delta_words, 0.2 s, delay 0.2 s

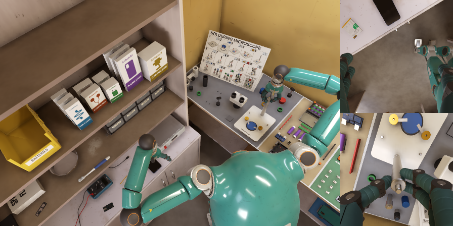R 466 1169 816, -1 100 0, -94 -1 34, 10, tips 0 -14 145, 12 13 146, -12 14 146. L -178 1146 451, 0 100 0, 98 0 19, 126, tips 0 75 145, 12 -74 147, -12 -74 147. Base. Camera 1350, -8 84 54, 100 9 0

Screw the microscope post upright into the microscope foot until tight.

R up 1 ccw 6 open 6t500497500i500504500m500503500 L right 0 B500500500
